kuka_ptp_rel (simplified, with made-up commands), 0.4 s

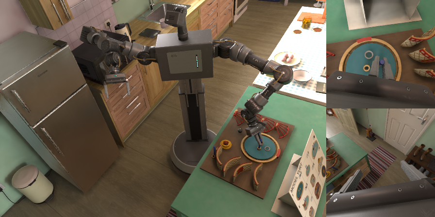R joints 6 119 23 143 -52 -4 -46, 446 -386 539, 76 14 -64, 35 -91 22, 110. L joints 78 55 -121 113 -51 -57 -5, 482 431 109, 49 34 -80, 57 -82 0, 10. Torso joints 899. Base. Camera 1461 110 1437, -69 -17 -70, -9 98 -15

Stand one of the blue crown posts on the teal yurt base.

R: PTP_REL {A1 -0.18, A2 0.03, A3 0.02, A4 -0.10, A5 0.08, A6 -0.07, A7 -0.07}
L: PTP_REL {A1 0.00, A2 0.28, A3 0.05, A4 -0.19, A5 0.95, A6 0.40, A7 -0.92}
L: GRIP(31.9)
